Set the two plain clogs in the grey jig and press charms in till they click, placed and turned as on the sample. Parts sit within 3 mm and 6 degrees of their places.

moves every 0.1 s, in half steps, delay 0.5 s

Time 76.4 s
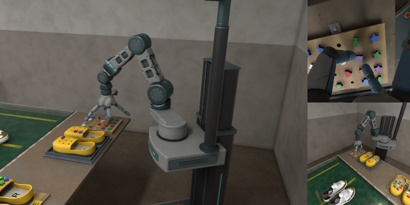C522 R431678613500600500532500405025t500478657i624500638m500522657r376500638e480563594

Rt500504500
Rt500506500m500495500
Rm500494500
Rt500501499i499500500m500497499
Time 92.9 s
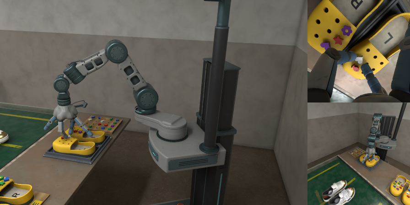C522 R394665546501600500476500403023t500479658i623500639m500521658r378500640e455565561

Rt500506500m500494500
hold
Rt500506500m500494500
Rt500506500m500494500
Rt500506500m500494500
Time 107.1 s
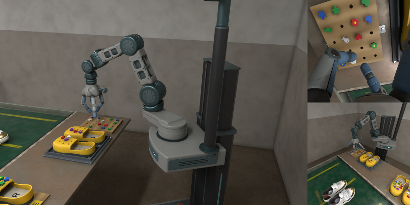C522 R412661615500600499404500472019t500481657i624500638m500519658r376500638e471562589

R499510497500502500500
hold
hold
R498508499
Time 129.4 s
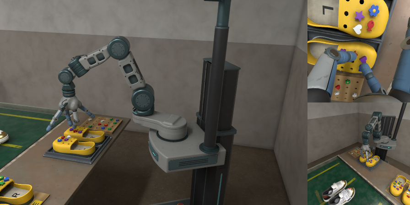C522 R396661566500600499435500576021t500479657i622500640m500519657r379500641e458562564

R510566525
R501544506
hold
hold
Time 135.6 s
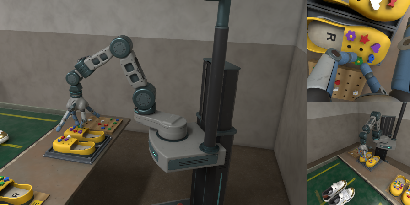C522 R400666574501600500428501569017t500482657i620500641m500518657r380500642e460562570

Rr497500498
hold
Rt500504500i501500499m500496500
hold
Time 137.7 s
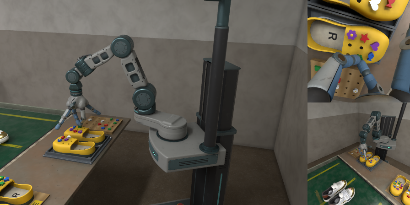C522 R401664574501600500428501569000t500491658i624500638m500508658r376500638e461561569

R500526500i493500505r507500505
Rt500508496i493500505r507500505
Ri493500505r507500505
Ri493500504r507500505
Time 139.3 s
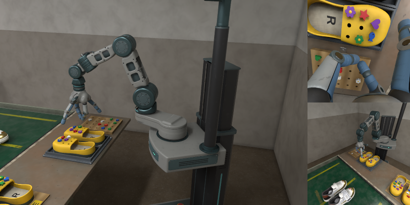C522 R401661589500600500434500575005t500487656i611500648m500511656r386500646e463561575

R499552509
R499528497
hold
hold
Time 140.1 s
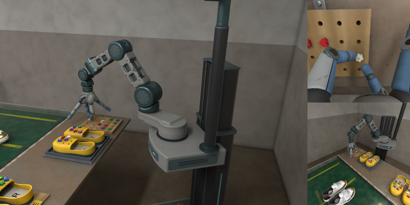C522 R403676621500600500449501586024t500478657i624500638m500521657r376500638e456570593

R500514500
R500516500
R498514499
Re501504506
hold
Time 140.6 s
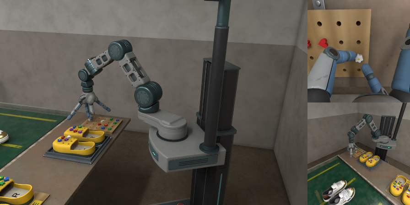C522 R403676621500600500449500586024t500478657i624500638m500521657r376500638e455570593

hold
Rt500504500m500496500
hold
Rt500504500
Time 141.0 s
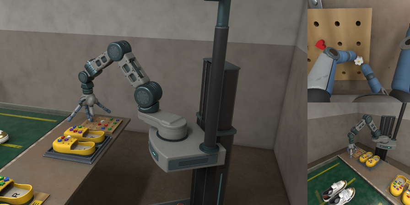C522 R403679621500600500449500586024t500478657i624500638m500521657r376500638e454571593

Rt500504500m500496500
Rt500504500m500496500
Rt500501499m500498499
Ri498500501r502500501
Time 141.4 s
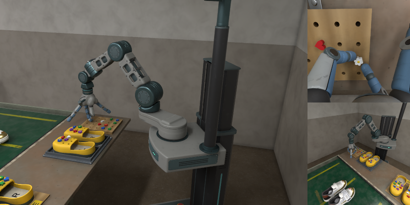C522 R403679621500600500449500586021t500480657i624500638m500520657r376500638e455571594

Ri498500502r502500502
R501500498i497500503r503500503
Ri496500504r504500504
Ri497500502r503500502
Ri499500500r501500500
hold
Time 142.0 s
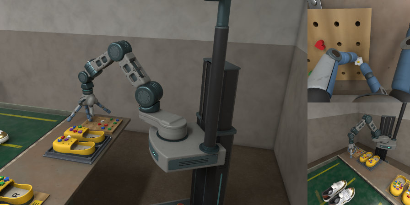C522 R403679621500600500449500586016t500483657i623500639m500517657r377500639e455571594

hold
R500498500i498500502
R499496502
R499494502
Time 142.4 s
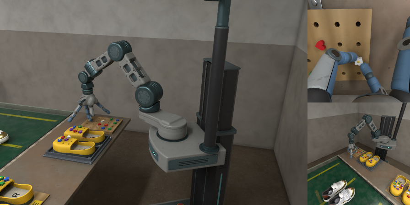C522 R403679621500600500449500586016t500482657i619500642m500518657r381500642e455571594

R500494500i500500499
R500492500t500501500i502500498
R500488500
R500470500
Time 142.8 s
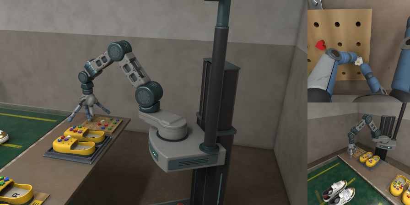C522 R403679621500600500449500586016t500482657i619500643m500518657r380500642e455571594

R500450496500502500500
R499426473500510500500
R497416446500518500500
R495442404500526500500
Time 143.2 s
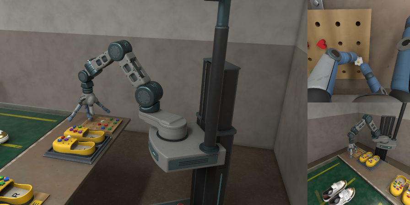C522 R403677621500600500449500586016t500482657i619500643m500518657r380500642e455571594

R496478374499532497500
R493498360499536497500
R492500357498540499500e505486434
R495500356500542500500e504490438
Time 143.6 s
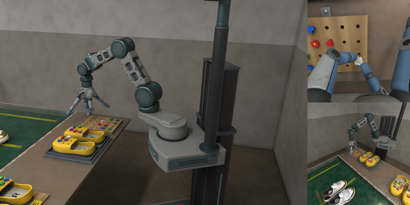C522 R403665617500600500454500589016t500482657i620500642m500518657r380500642e459567590

R494500358500540500500e499492435
R494500358498540499500
R494500358498538499500
R495502364498534499500
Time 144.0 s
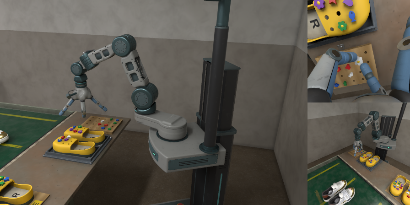C522 R401660591500600500476500597016t500482657i620500642m500518657r380500642e463561576

R495504375499528502500
R495518416499516502500
R498528458500508500500
R499522490
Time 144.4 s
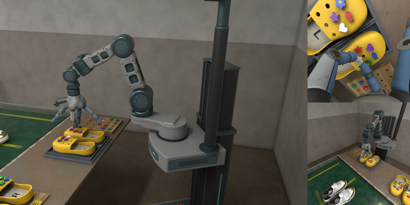C522 R400660560501600500506500600016t500482657i620500642m500518657r380500642e463559562

hold
hold
hold
R501502503498498499500
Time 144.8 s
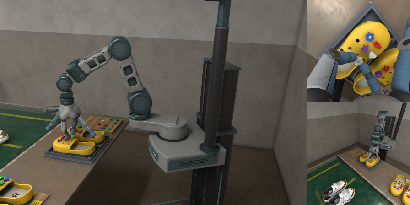C522 R399662538500600501523499597016t500482657i620500642m500518657r380500642e460559549

R501504503
R501504503500498500500
R500504500
R500504500
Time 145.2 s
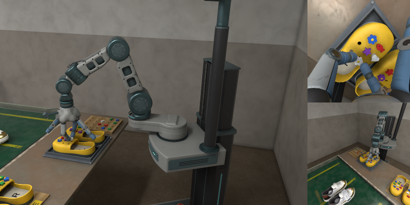C522 R399664538500600500524500597016t500482657i620500642m500518657r380500642e459560548

R500506500
R500506500
R500506500
Rt500499500m500501500
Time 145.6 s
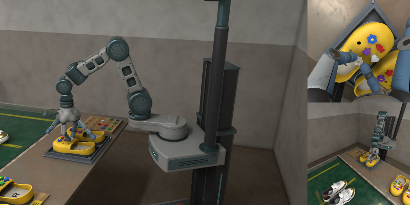C522 R399665538501600500522500597016t500482657i620500642m500518657r380500642e458560548

Rt500498500m500502500
Rt500497500m500503500
hold
R500496500
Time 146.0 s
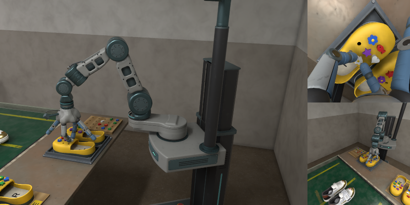C522 R399666538501600500522500598014t500483657i620500642m500517657r380500642e457560548

R500492500t500497501i502500498m500503501r498500498
R500488500i503500497r497500497
R501488498i503500497r497500497
R501492498t500499500
Ri502500498
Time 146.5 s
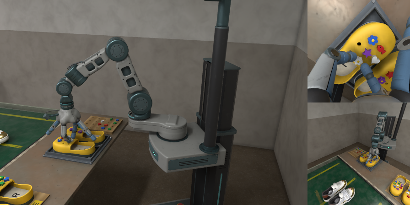C522 R399667538501600500522500598019t500481657i620500642m500519657r380500642e457560548

Rr499500499
hold
Rt500505500m500495500
hold
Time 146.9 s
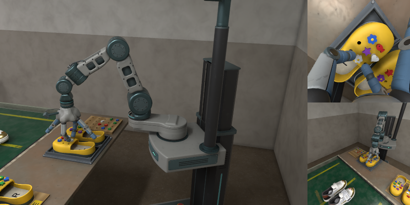C522 R399664538501600500522500598024t500478658i622500640m500521657r378500639e459560548

Rt500505500m500495500
Rt500505500m500495500
Rt500505500m500495500
Rt500505500m500495500
Rt500505500m500495500
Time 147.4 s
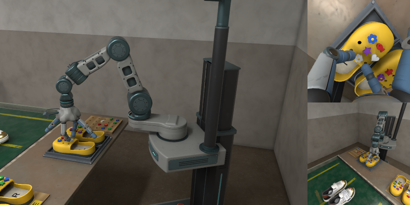C522 R399664538501600500522500598023t500479658i624500638m500521657r376500638e459560548

Rt500505500m500495500
Rt500505500m500495500
Rt500502499m500498499
Rt500504498i498500502m500494497r502500502
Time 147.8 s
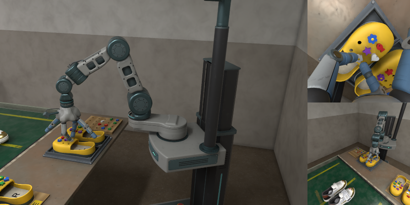C522 R399664538501600500522500598010t500485658i624500638m500515658r376500638e459560548

R500502500t500507496i493500506m500489494r505500504
R499506502t500509496m500487493r507500506
R499510502t500503499i493500506m500495498r507500505
R502514501i493500505r507500505
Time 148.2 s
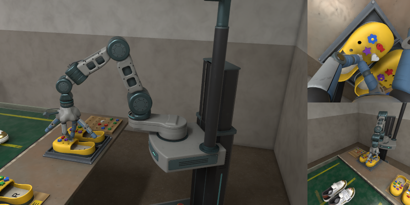C522 R399664538501600500522500598000t500491658i624500638m500509658r376500638e459560548

R502520501t500505498i494500505m500492496r506500504
R502526501500500500500t500508496i494500504m500488493r505500504
Ri493500505r505500504
R502524501i495500503r506500504
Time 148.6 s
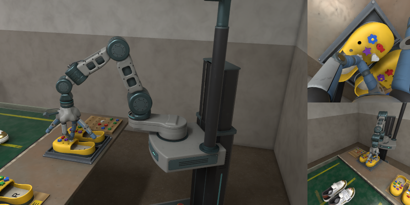C522 R399665538501600500522500598000t500493657i619500643m500507657r381500642e458560548

Ri494500503r507500504
Rt500507496i496500502r507500504
R502522501i495500503r507500504
R502506501i493500503r506500503
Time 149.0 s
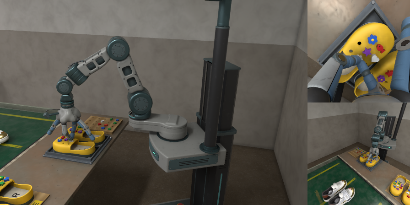C522 R399665538499600500522500598000t500493657i612500648m500508657r387500647e458560548

R503488507i494500503m500488494
R512478534501494498500t500503498i503500498m500494496r496500498
R519474567500486500500t500494500i516500490m500504499r488500493
R528486597500478500500t500489501i519500488m500511501r481500488e534490558
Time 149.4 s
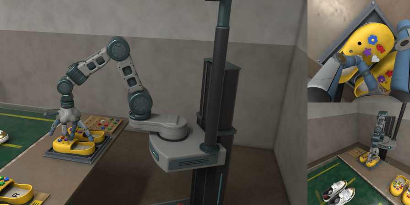C522 R399665538499600500522501598000t500494657i605500652m500508657r394500651e458560548

R533496614500474500500t500489501m500511501
R535498623500470500500i511500491r489500491
R535500623500468500500i507500494r492500493
R536502621500468500500i505500495
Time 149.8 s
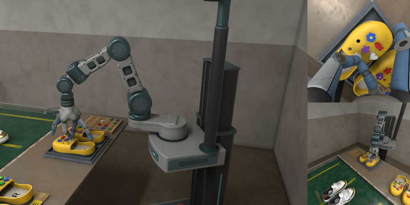C522 R400663541500600500521500598000t500493657i600500654m500508657r399500654e461559550

R537502624501466498500
R537500624501466498500r499500499
R536502621500468500500
R536502621500470500500
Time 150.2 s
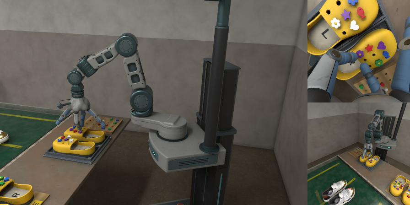C522 R407661563500600500502500600017t500482657i619500643m500518657r381500642e468558562

R535510615502472501500i500500501
R525540587503478499500
R515570555501484498500
R505570525
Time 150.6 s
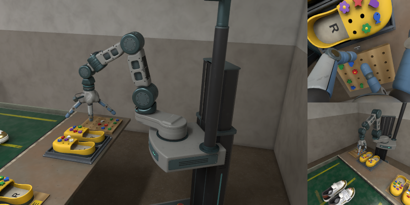C522 R415661590500600500477500597019t500481658i624500638m500519657r376500638e473558574

R503550507502498501500
R501524498i500500499
hold
hold
